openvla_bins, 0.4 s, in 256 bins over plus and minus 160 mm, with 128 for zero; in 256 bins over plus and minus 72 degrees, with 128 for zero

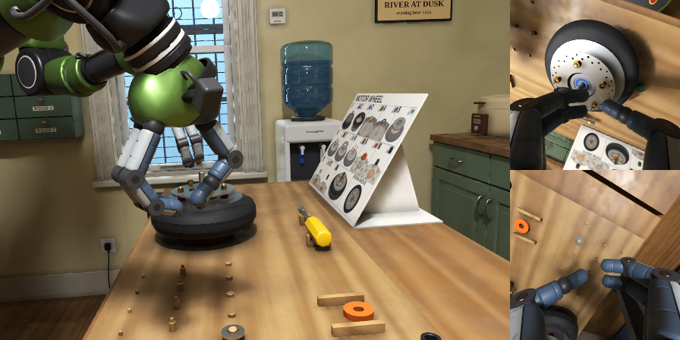R -71 41 428, 4 98 18, -81 14 -58, 16, tips 0 -17 130, 12 16 131, -12 16 131. L -121 -7 826, 30 95 2, -26 7 96, 16, tips 0 17 129, 12 -16 130, -12 -16 131. Base. Camera 284, -4 -98 -18

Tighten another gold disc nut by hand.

128 128 128 128 128 128 33 128 128 128 128 128 128 128 128 128 125 134 131 142 148 144 31 128 128 128 128 128 128 128 128 128 128 128 128
